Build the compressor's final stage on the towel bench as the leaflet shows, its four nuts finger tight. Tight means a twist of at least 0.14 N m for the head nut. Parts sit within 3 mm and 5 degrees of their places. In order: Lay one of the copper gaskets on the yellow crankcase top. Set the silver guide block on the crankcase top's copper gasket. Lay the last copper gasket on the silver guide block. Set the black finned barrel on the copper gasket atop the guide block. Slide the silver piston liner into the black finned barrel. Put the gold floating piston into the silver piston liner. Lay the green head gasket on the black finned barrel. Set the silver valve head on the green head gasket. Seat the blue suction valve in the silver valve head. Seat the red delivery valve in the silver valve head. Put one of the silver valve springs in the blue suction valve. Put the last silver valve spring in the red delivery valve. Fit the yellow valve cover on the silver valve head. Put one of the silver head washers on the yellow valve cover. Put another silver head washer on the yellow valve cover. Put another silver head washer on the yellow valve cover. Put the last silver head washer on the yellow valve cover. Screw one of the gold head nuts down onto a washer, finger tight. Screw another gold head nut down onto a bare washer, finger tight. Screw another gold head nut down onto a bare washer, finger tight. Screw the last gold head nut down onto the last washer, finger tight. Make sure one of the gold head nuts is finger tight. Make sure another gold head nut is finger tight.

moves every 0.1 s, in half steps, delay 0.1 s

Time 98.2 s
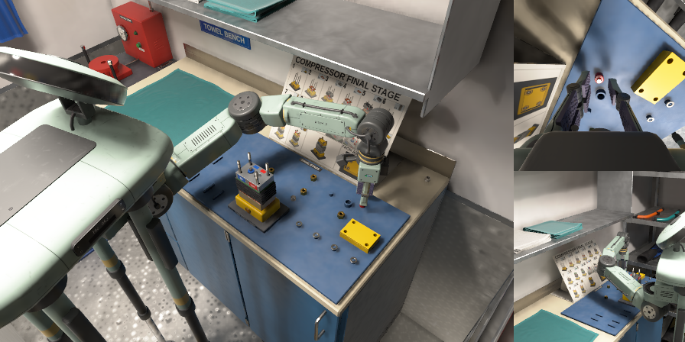C544 R558712436500600500476500403030e480665479

R500530500e500514506
R500518500e499508504
R500506500e499502503
hold
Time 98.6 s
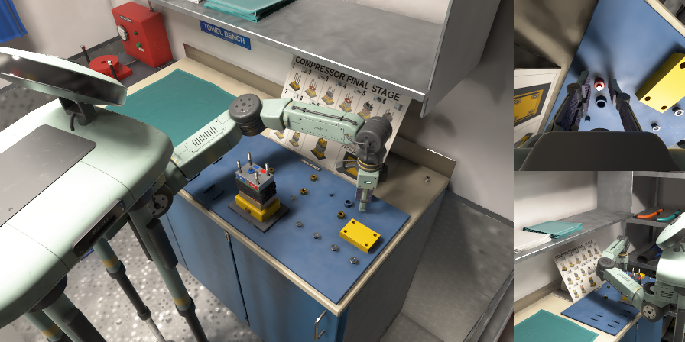C544 R558717436500600500476500403030e480667480

hold
R500500500498502501478
hold
R500500500500500500500
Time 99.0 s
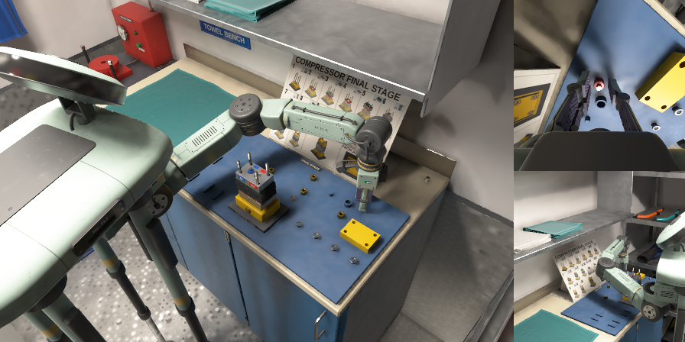C544 R558717436500600500475500403024e480667480

hold
hold
hold
hold
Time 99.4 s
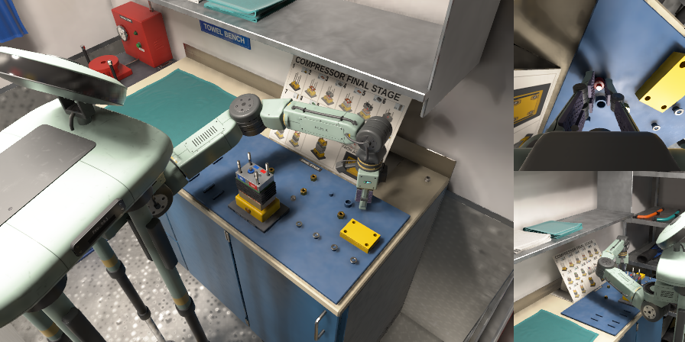C544 R558717436500600500475500403016e480667480

hold
R494476500500502500500
R480450498500508500500
R456438493500520500500
